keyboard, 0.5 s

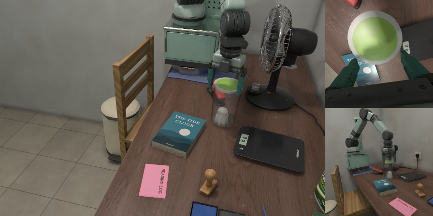R 222 496 856, 0 100 0, 86 0 -51, 94. Camera 669, 1 57 82, 100 -1 0

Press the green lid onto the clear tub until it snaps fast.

> a3 r70 w9 k11 l2
